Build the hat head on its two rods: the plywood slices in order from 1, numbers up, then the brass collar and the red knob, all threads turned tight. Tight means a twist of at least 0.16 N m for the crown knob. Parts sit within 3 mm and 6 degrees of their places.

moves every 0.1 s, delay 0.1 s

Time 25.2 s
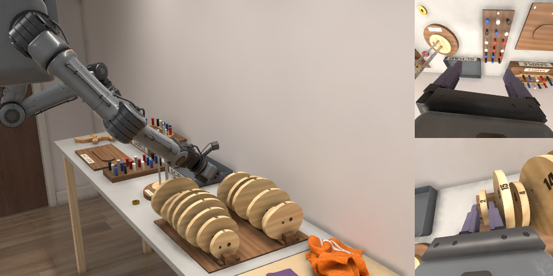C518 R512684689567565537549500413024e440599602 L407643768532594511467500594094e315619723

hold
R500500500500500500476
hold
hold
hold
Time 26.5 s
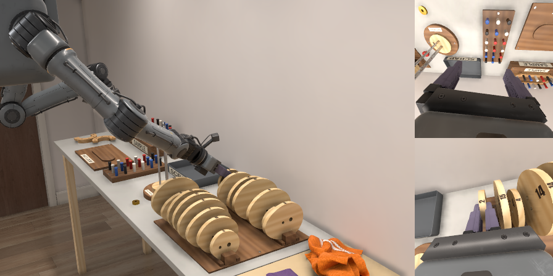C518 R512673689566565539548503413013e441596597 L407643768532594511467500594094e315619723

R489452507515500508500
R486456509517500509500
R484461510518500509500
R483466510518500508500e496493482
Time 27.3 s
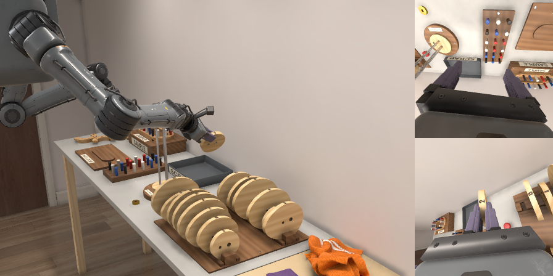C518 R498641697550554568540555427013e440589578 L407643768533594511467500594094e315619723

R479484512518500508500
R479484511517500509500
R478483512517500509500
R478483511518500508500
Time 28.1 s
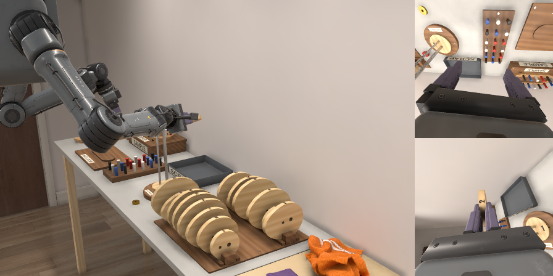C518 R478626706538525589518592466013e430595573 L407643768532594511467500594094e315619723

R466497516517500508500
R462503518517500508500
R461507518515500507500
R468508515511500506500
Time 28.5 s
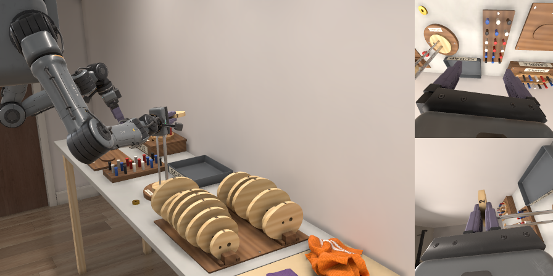C518 R463626713536507593506599490013e421603576 L407643768532594511467500594094e315619723

R479506510507500504500
R488503505504500502500
R493502503
R497502501501500500500
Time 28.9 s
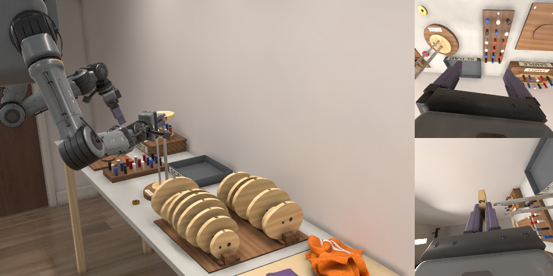C518 R454628716536501593500600500013e413609579 L407643768532594511467500594094e315619723

hold
R501500500
hold
hold
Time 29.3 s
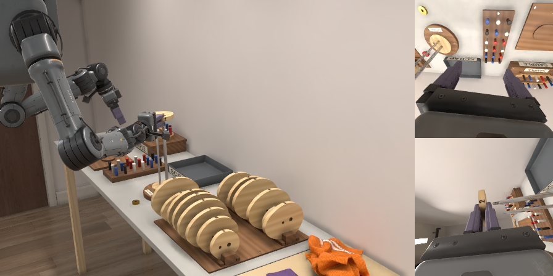C518 R454629717536500593500600500013e413610580 L407643768532594511467500594094e315619723

hold
R499507501
R499514501
R498516501
R499517501
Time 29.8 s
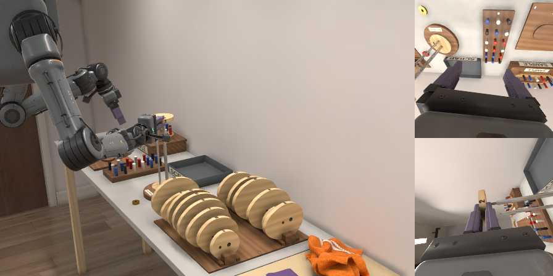C518 R454632717536500593500600500013e412610581 L407643768532594511467500594094e315619723

R500518500
R500519500
R500523500
R500533500
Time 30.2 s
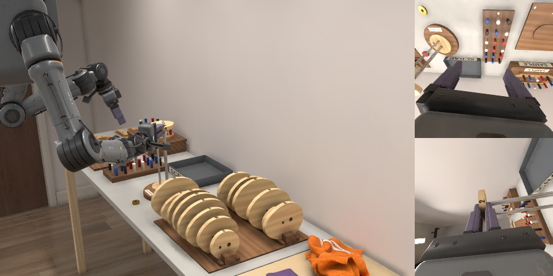C518 R453638717536499593501600501013e411612583 L407643768532594511467500594094e315619723

R500539501
R500547500
R500550501
R500550501
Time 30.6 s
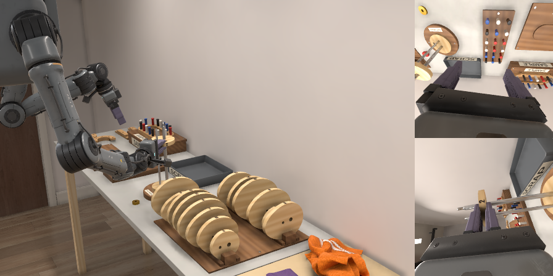C518 R454656717536500593500600500013e408616590 L407643768532594511467500594094e315619723

R500550501
R500547500
R500538500
R500527501499500500540
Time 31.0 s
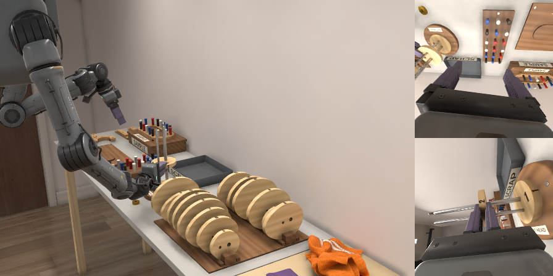C518 R453677717536499593500600501013e404620604 L407643768532594511467500594094e315619723

R500516501499500501540
R500507500500500501540
R500503500500500500540
R500501501500501500540
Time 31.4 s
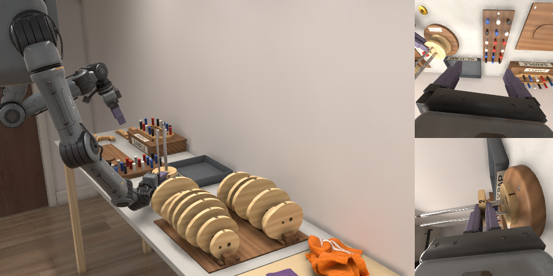C518 R453685717535500594500600500013e403621611 L407643768532594511467500594094e315619723

R500500500500501500540
R500500500499500500540
hold
R501500499500500500500
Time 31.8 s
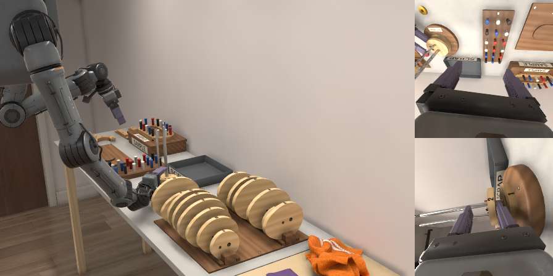C518 R453686717536500593500600500053e403621612 L407643768532594511467500594094e315619723

hold
hold
hold
R494500497
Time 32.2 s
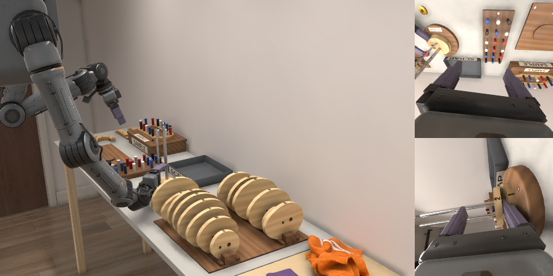C518 R454686717536500593500600500079e403621612 L407643768532594511467500594094e315619723

R488500493
R481500488
R478499485500500500460
R477494485498500499460
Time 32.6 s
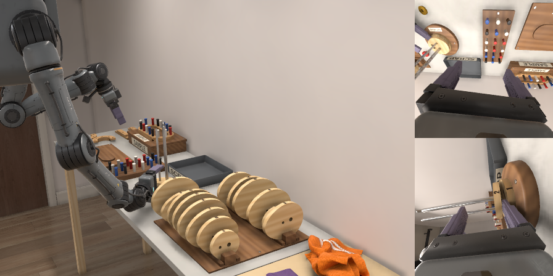C518 R449686714536500593500600500079e401621607 L407643768532594511467500594094e315619723

R480486486495500497460
R484473486491500495500
R486463485487499493460
R488459481485499492472e514477449
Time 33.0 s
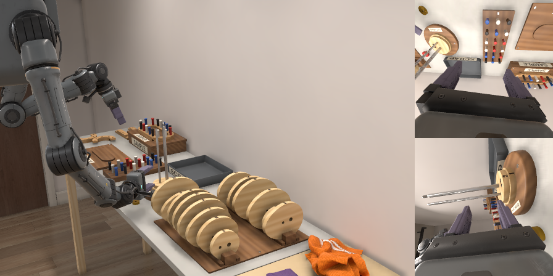C518 R440679707537506593504600492052e399618591 L407643768532594511467500594094e315619723

R490460478485500492500
R495464472485500492500
R500469466484500492500
R507476459485500491500
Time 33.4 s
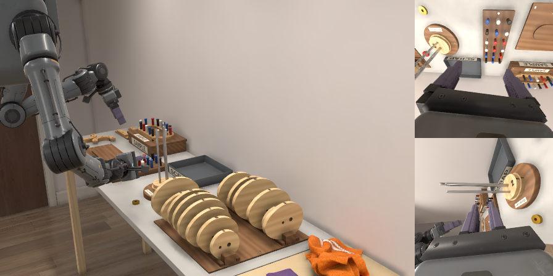C518 R437663697538523590517594469024e405607570 L407643768532594511467500594094e315619723

R512484454486499492500
R517492451487499493500
R521498451488500494500
R522503451489500494500
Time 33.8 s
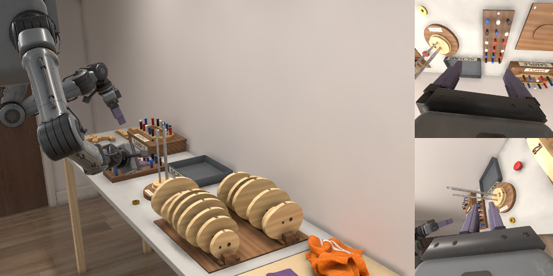C518 R442655677541537583528581449024e409592554 L407643768532594511467500594094e315619723

R522504451490500494500
R522504450490500495500
R522504450490500495500
R523504451490500495500
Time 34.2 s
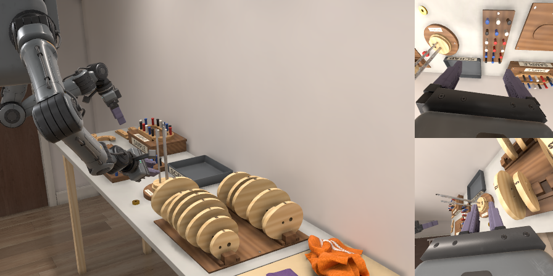C518 R453656656545546576535569437024e411577544 L407643768532594511467500594094e315619723

R523503451489500494500
R523503450489500494500
R523505450489500495500
R523507451489500494500
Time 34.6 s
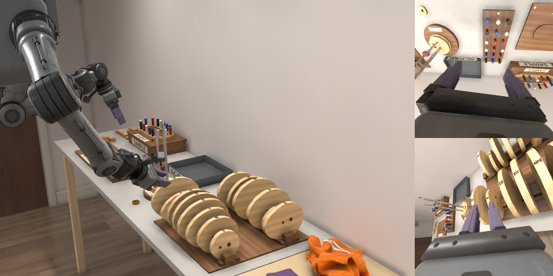C518 R463658634550553568541555427024e412564539 L407643768532594511467500594094e315619723

R524508451489500494500
R524512452487501494500
R526515453486501493500
R526519455486500492500
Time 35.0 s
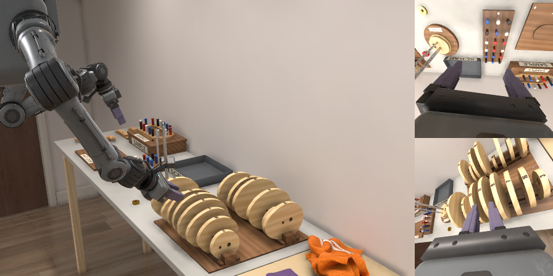C518 R475662613555560558545538419024e413557537 L407643768532594511467500594094e315619723

R525522457486500492500
R523524461486500493500
R521524466486500494500
R517519475489501495500
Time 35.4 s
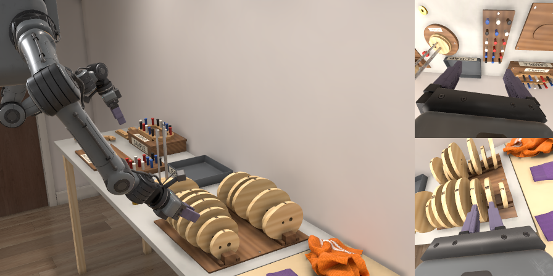C518 R486671594562563546549514414024e413561538 L407643768532594511467500594094e315619723

R511513484493501496500
R506507492496500498500
R503504496498500499500
R501502498
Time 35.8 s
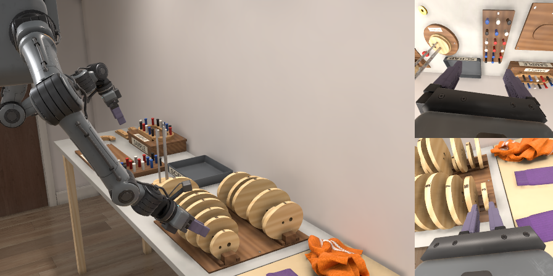C518 R492677586566564538549501413024e413567540 L407643768532594511467500594094e315619723

hold
hold
hold
R507505503e505505504
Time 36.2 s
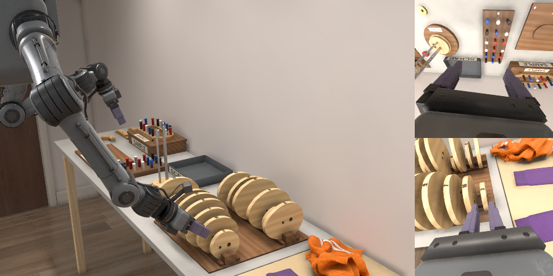C518 R492677586567564538549500413024e413567541 L407643768532594511467500594094e315619723

R513511506
R519516510
R521519511499500500500
R518516510
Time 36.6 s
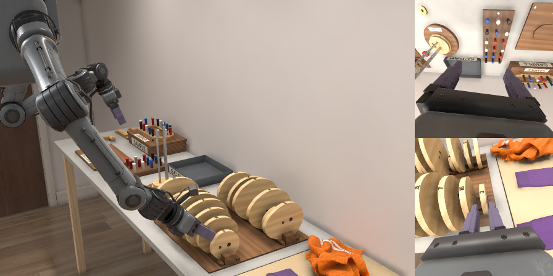C518 R497682588567564538549500413024e415573544 L407643768532594511467500594094e315619723

R513511506
R506506502
hold
hold
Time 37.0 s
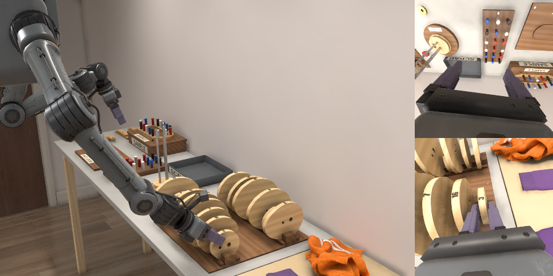C518 R503687592567564537549500413024e417579549 L407643768532594511467500594094e315619723

R500500500500500500476
hold
hold
hold
hold
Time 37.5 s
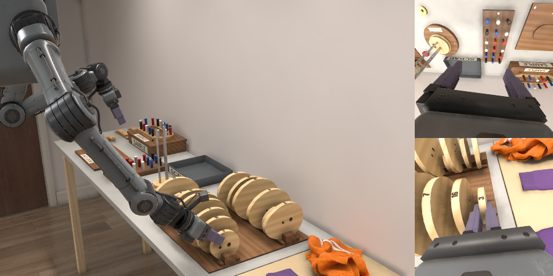C518 R503687591567564537549500413013e417579549 L407643768532594511467500594094e315619723

hold
R500498500
R500490500
R500479500
R500466499501500500500
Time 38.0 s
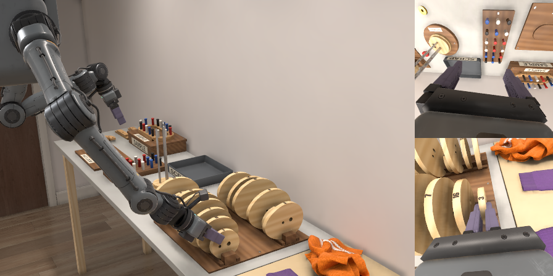C518 R503685592567564537549500413013e417578548 L407643768532594511467500594094e315619723

R500456500502500501500
R500450500502500501500
R500446502504500502500
R499446506506500503500
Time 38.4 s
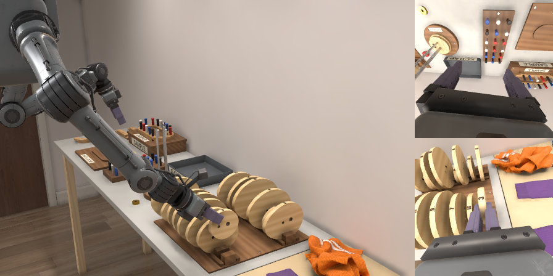C518 R503668592566564538548502413013e416563541 L407643768532594511467500594094e315619723

R497448512508500504500
R493452522510499505500
R489458531512499506500
R485467540514500507500
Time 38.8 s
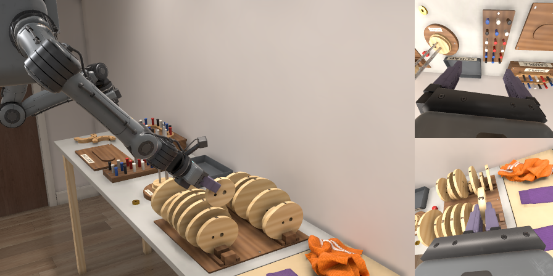C518 R501645597562564545548514413013e414545536 L407643768533594511467500594094e315619723

R483476547516500508500
R482485551517500508500
R481491552517500508500
R480494553517500508500
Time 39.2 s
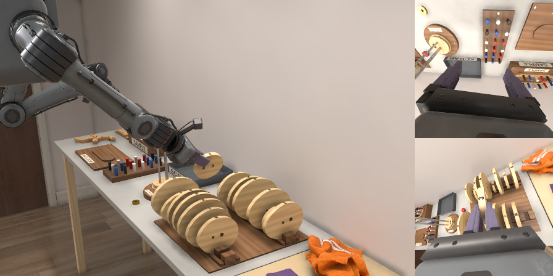C518 R493634616555559559544539419013e414542536 L407643768532594511467500594094e315619723

R481496553517500508500
R481496553516499508500
R481495552516499508500
R481494552516500509500
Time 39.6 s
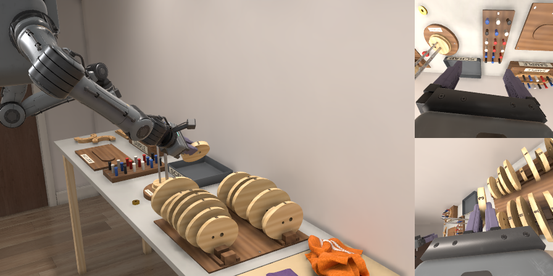C518 R483632639547550573538563432013e416552538 L407643768532594511467500594094e315619723

R481495552517500509500
R481494552517500508500e508533515
R480494552516500508500
R481494552516500508500
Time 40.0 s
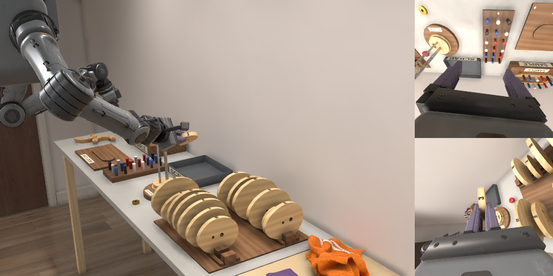C518 R474629662541536584527583451013e419567543 L407643768532594511467500594094e315619723

R481495552516500508500
R481495551516500508500
R482496551515500508500
R482499551515500507500
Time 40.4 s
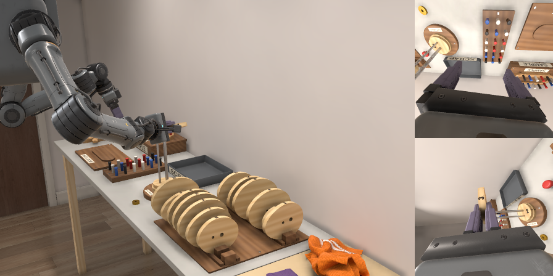C518 R465627685537521590515595472013e420584554 L407643768532594511467500594094e315619723

R482500550514500507500
R482502547511500506500
R484503542509500505500
R488504531507500504500
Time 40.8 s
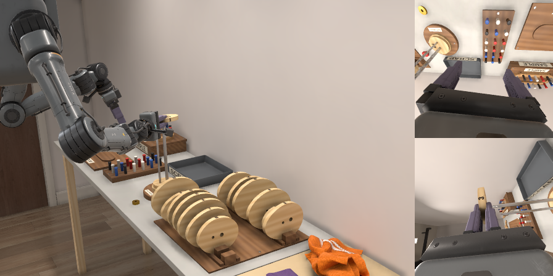C518 R457627706536506593505600491013e417602570 L407643768532594511467500594094e315619723

R493503520505500502500
R496502511
R498501506501500501500
R499500503
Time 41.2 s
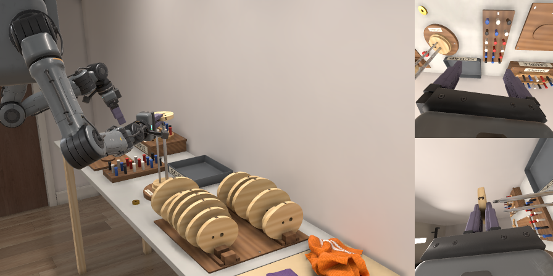C518 R452628717536501593501600499013e415608579 L407643768532594511467500594094e315619723

hold
hold
R499507500
R498514500501500499500
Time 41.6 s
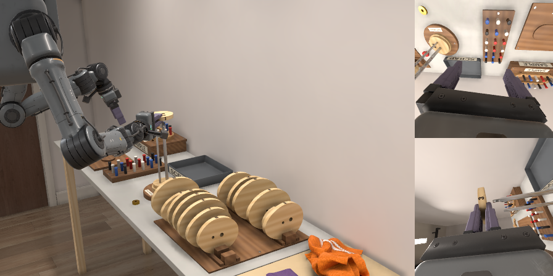C518 R452628717536501593500600500013e414609580 L407643768532594511467500594094e315619723

R498517500
R499517500
R500517500
R501519500
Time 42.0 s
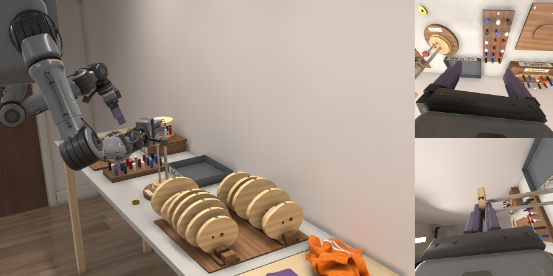C518 R451635717536499593501600500013e413611582 L407643768532594511467500594094e315619723

R501523500
R500529500e499505510
R500538500
R500546500
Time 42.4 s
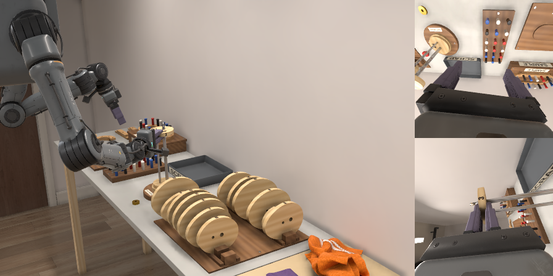C518 R452646717536499593500600500013e411613585 L407643768532594511467500594094e315619723

R499550500
R499551500
R500550500
R500547500
